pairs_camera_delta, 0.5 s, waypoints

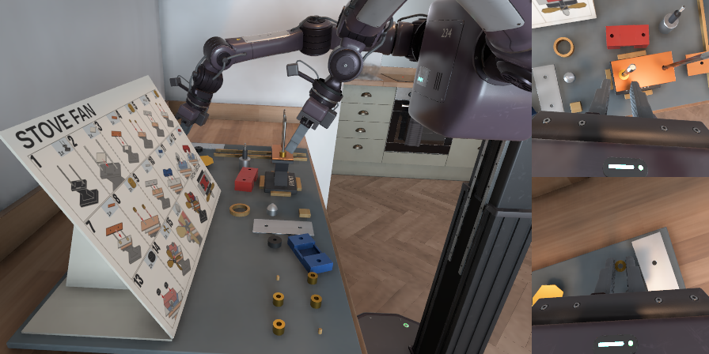R -262 -120 1044, -48 74 47, 26 -39 89, 15. L 62 -74 782, -47 75 47, 28 -38 88, 27. Base. Camera 381, 5 -91 -40

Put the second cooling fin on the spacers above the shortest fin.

R: position x=+95 y=-44 z=-61 rotation rx=-0.1 ry=-7.5 rz=-4.1 grip=-15 | L: position x=+18 y=+68 z=-81 rotation rx=-1.3 ry=-1.5 rz=-16.7 grip=+35 | base forward=+0 left=+0 turn_left=+0.0
